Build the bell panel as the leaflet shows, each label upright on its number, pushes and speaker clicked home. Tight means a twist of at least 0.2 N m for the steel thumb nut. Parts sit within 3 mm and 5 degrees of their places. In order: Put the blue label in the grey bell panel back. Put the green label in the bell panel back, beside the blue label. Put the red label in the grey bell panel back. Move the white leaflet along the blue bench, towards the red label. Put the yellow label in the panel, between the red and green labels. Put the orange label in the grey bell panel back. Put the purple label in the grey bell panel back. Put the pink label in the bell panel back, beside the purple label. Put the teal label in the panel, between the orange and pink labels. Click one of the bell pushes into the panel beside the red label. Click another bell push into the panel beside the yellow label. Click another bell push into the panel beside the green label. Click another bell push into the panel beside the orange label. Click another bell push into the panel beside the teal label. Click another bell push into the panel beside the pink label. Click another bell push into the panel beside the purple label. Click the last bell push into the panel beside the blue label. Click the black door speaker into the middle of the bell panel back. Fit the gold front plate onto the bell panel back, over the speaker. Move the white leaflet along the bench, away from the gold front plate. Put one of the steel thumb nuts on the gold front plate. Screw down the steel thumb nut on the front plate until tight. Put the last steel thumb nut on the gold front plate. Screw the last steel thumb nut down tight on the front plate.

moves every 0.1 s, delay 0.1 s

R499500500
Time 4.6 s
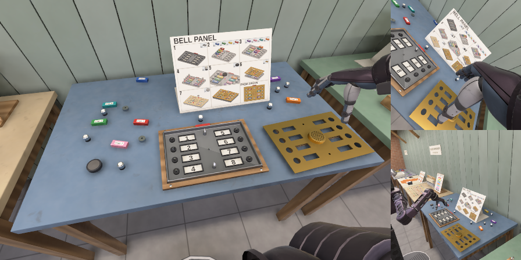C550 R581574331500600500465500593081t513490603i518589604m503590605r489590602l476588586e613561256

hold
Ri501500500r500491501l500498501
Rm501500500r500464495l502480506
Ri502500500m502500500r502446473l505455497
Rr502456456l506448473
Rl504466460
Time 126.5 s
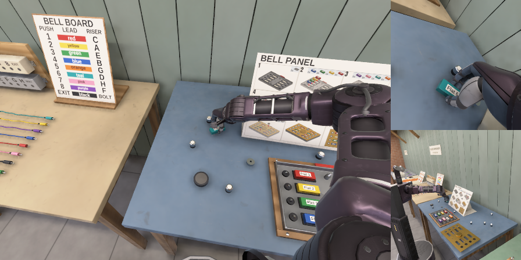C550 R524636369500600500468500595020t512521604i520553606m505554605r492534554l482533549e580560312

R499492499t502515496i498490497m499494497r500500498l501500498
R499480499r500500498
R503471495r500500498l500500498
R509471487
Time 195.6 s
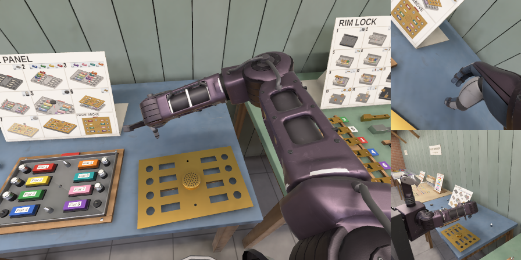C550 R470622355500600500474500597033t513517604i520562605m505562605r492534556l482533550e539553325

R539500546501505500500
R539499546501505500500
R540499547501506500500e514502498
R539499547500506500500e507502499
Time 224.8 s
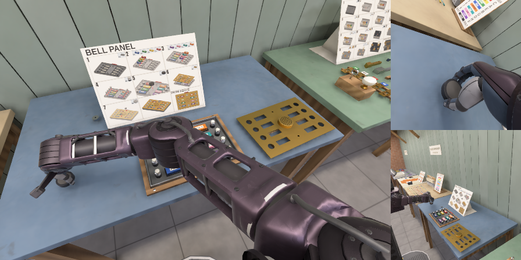C550 R404628313500600500410500543040t513513605i520566605m504565605r492534549l482533545e491575306

R550486518500511500500
R558495521500514500500
R560499522500515500500
R560500521500515500500t502533489r500501499l500501500
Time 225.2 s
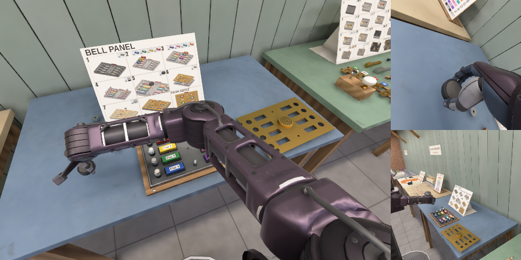C550 R423623320500600500417499556040t513513605i520566605m504565605r492534548l482534543e507574316

R560500521500514499500
R561500521500514499500e553499511
R561500522500515499500e553496508
R561501522499515499500e552496504
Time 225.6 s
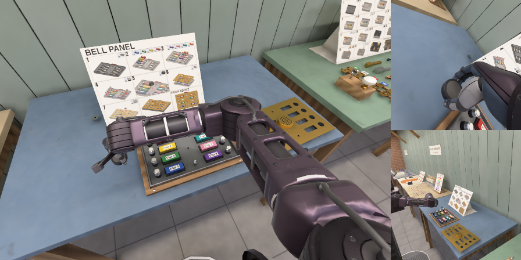C550 R445623328499600501429499571040t513513604i520566605m504566605r492535547l482535543e527575321

R561500522500515499500e552493501
R561501522500515499500e552492498
R560500521500515499500e551492495
R560500522500515500500e550493491
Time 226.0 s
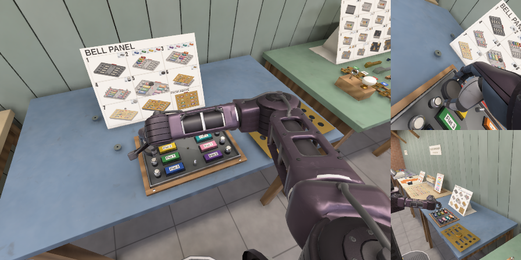C550 R469624337500600501445499583040t513513604i520566605m504566605r492535547l482535543e547573322

R559501521500514500500
R554506520500513499500
R544514515500511499500
R529516510500508499500
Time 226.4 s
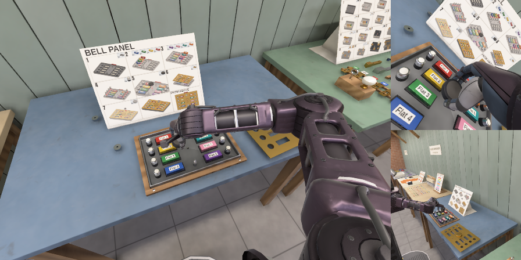C550 R490625345500600500460500592040t513513604i520566605m504566605r492535547l482535543e565571318

R514511504
R503503501
hold
hold
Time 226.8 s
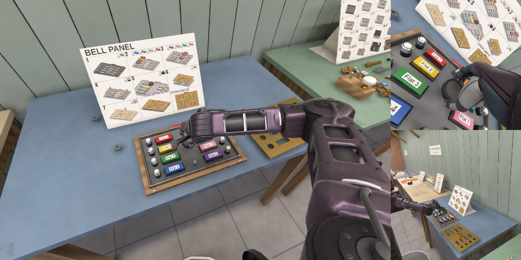C550 R496629347500600500465500594040t513513604i520566605m504566605r492535547l482535543e570572315

hold
hold
hold
R498499499
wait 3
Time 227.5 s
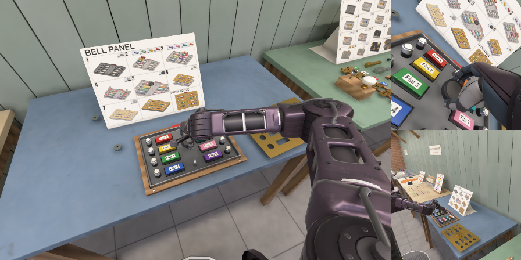C550 R495629347500600500465500594040t513513604i520566605m504566605r492535547l482535543e570572315

R499506499
R499513499501500500500
R499517499
R499515499t501525494i498486498m501487497r500501500
R500509499t500509499i499495500m500495499r500501500
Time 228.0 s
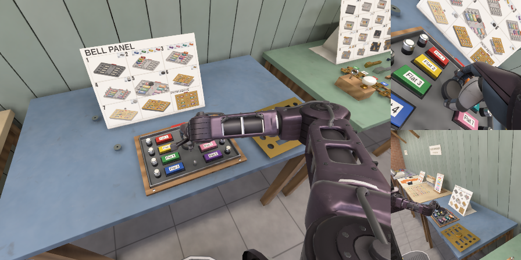C550 R495633347500600501465499594040t513513604i520566605m504566605r492535547l482535543e569574315

R500504499t500499500i500501500m500501500r500499500
Rt500497500i500503500m499503500r500499500
R499498500t500496500i500505500m500505500
R499490499t500494500i500507500m500507500r500499503l500498502
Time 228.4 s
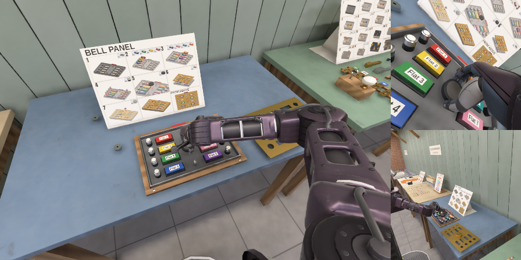C550 R495635347500600501465499594045t512510604i520568605m504567606r492535547l482535543e569576315

R499483499499500500500t500505500i500495500m501495500r500499508l501498507e503488503
R500486499t500510500i500489500m501488500
Rt500512500
R499500499t501507499i500497499m500496499
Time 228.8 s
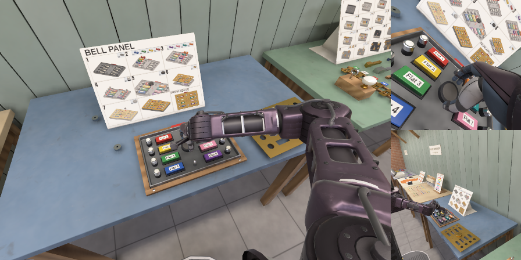C550 R495630347500600500465500594041t512512605i520566606m505566606r492534554l482533548e570572315

Rt502519495i499492498m500492497r500500499l500500499
R499501499t500503499i500497499m500497499r499500500l500499500
R500502499t501512497i499491499m500492498r500500499l500500499
R500509499t499492502i500502501m500503501r500500501l500500501
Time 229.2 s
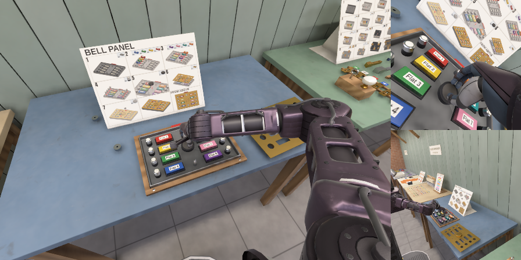C550 R495631347500600500465500594017t513527602i519557604m505556604r492534554l482533549e570572315

R500515499
R499514498m500505502
R500509498t499488503i501510502m500507502
R500490499t499485503i502511502m500508502
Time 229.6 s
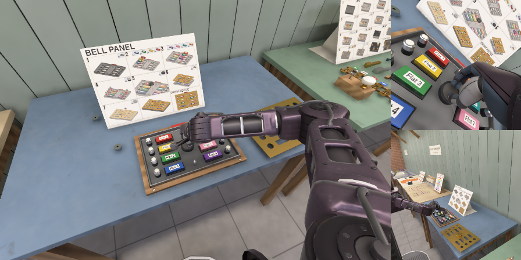C550 R495632348500600501465499594015t513527602i519554604m505556604r492534555l482533550e569574316

R500471499t499483503i502512502m500509502
R499469500m500505501
R499481498t501500500i500499500m500499500
Rt501504499
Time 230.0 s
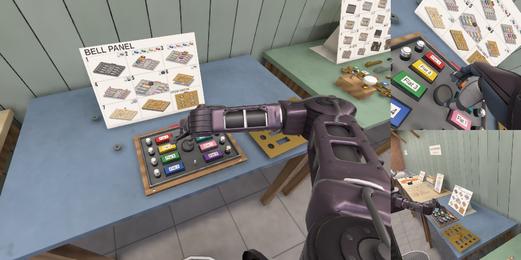C550 R495624347500600500465500594041t512512605i521566606m505565606r492534555l482533550e571570315

Ri499496499
hold
Rt500501500
R502500500t500494500i500507500m500506499
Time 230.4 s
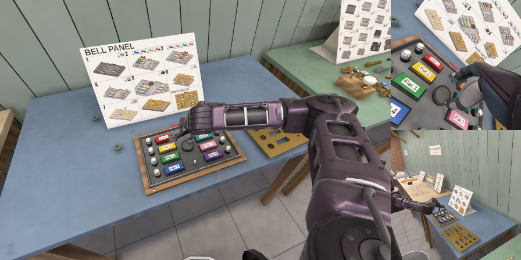C550 R495623347500600500465500594034t513516604i520562605m505563606r492534555l482533550e570570316

R515499504t500483500i500518500m500517499
R532499509500499500500e528490487
R548499514t500488500i500511500m500511500e540486479
R557499516500499501500e543484474
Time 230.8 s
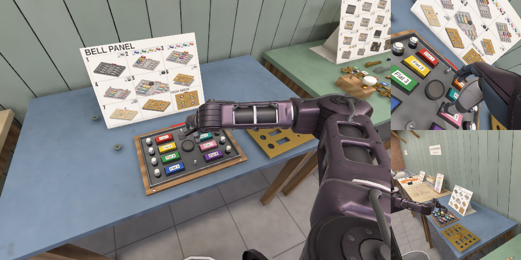C550 R503623349500600500464500593064t513502605i520578605m505578605r492534555l482533550e575568314

R561500517500499500500
R561499517500498500500
R561499518
R561499518500499500500
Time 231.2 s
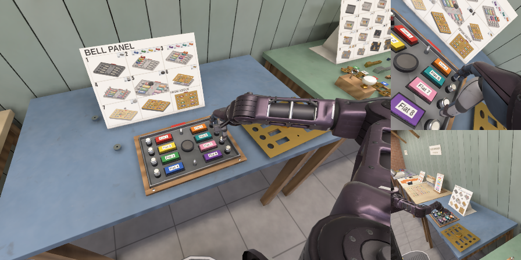C550 R526623356500600500462500593069t513498605i520580605m505580605r492534555l482533550e590563303

R561500518500499500500
R561499518
R561499518501499500500
R561499518
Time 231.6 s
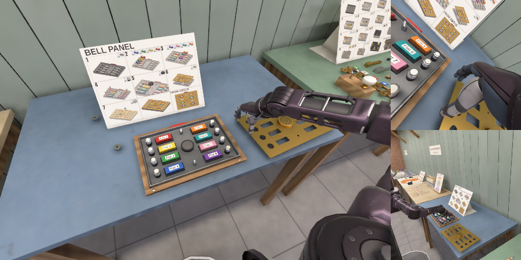C550 R549623363500600500461500592069t513498605i520580605m505580605r492534555l482533550e599559294

R560500518500498499500
R561500518
R560499518
R559500518501499500500
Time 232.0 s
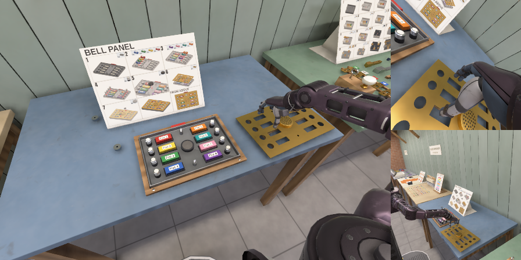C550 R573623370500600499460500591069t513498605i520580605m505580605r492534555l482533550e602558289

R550503515
R539506512501498499500
R523505506
hold
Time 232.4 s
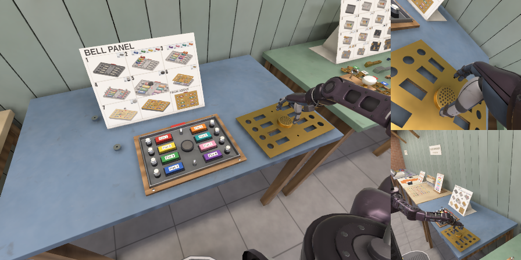C550 R591625375500600500458500591069t513498605i520580605m505580605r492534555l482533550e600560292

hold
hold
hold
R499509500
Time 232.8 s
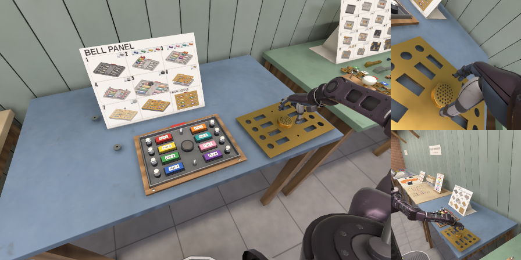C550 R593625376500600500458500591069t513498605i520580605m505580605r492534555l482533550e600560292

R499517500t500505500i500495500m500495500e494504509
R498523500499500500500e492508508
R499519500i500495500m500495500e493508507
R499513498t500504500i500495500m500495500
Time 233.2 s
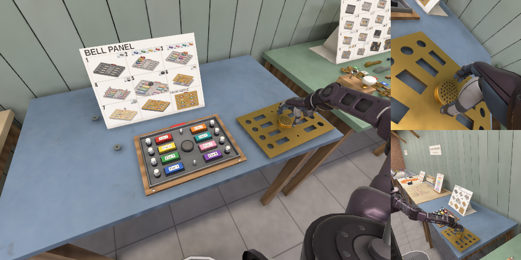C550 R593631376500600500458500591060t513503605i520576605m505575605r492534555l482533550e598562294

Rt500504500i500495500m500495500
Rt500504500i500495500m500495500
R499499499t499500500i500499500m500499500
Rt500514499i499493500m500493499r500500499l500500499
Rt502529496i499486499m500486497r500500497l500500498
Rt503540490i499480497m500481495
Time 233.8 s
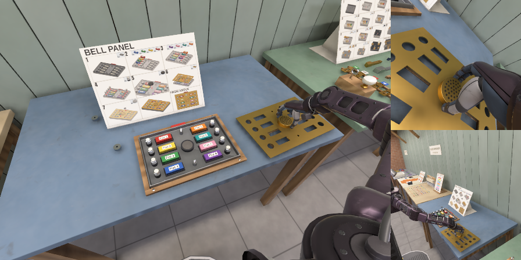C550 R593634376500600500458500591052t512506605i520571605m505571605r492534555l482533550e597563295

Rl501500498
Rt504539488i498478496m499479494r500500498l501500498
Rr500500498
Rr500500498l500500498
hold
Rt505539489r500500498l500500498
R499498500
hold
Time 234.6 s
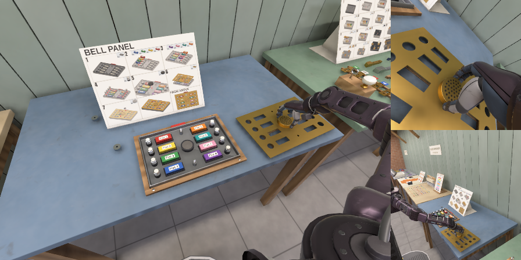C550 R593634376500600500458500591050t512508604i520570605m504570605r492534550l482533545e597563295

Rm500480495r499501498l500501499
hold
hold
R498494499
R498489499r500501499l500501499
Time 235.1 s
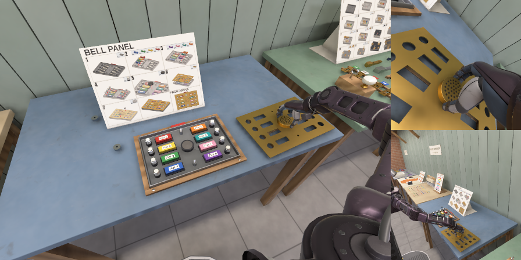C550 R593634376500600500458500591050t512508604i520570605m505570605r491535548l482534544e597563295

R499480499
R498474498
R489469495
R477472492
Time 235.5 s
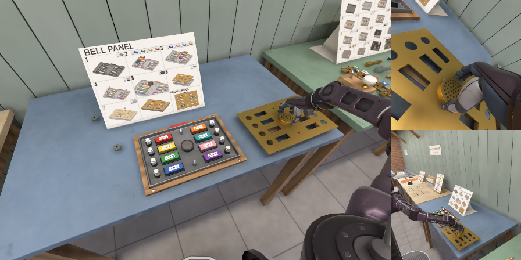C550 R592628376500600500458500591050t514507604i520570605m504570605r491535547l482535543e598561293

R461479487500501500500
R450486484
R443492482500502501500
R441495482
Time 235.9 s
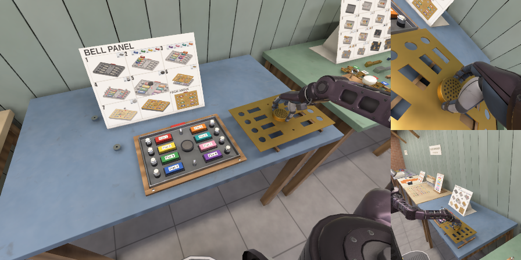C550 R580621372501600500459501591050t514507604i520570605m504570605r491535547l482535543e602557289

R440498481
R440498481500501500500
R441498482500502500500t501540489r500501500
R441498482e488502517
